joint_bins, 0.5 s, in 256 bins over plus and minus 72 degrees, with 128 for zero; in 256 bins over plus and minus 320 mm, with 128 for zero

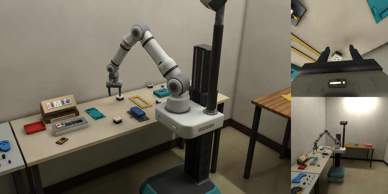R joints 68 39 105 -12 32 67, 240 -519 849, -7 -12 -99, 82 -57 1, 64. Torso joints 493. Base. Camera 1077 1235 1697, -49 -77 -41, -84 54 -1

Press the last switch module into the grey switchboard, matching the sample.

155 127 131 131 114 71 149 128 128 128 128
